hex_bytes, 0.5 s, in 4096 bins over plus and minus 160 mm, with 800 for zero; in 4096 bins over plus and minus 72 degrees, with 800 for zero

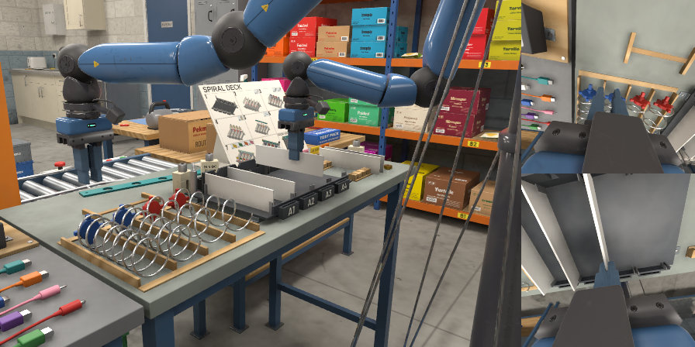R 94 258 1104, 1 100 0, 63 -1 78, 3. L -346 249 856, 0 100 0, 63 0 78, 17. Base. Camera 1219, 0 27 96, 100 -1 0

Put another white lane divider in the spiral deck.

852741878800800800FFF800800800800800800D1E800800800
